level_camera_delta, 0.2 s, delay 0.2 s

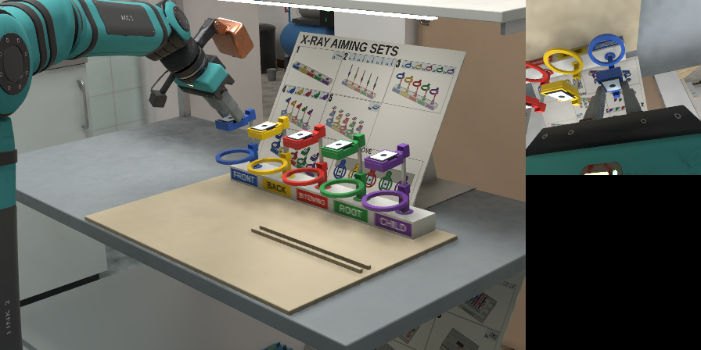R -78 388 1597, 48 77 42, -66 0 75, 30. Camera 545, -1 31 95, 100 4 0

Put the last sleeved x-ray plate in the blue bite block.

R501501500500500500517
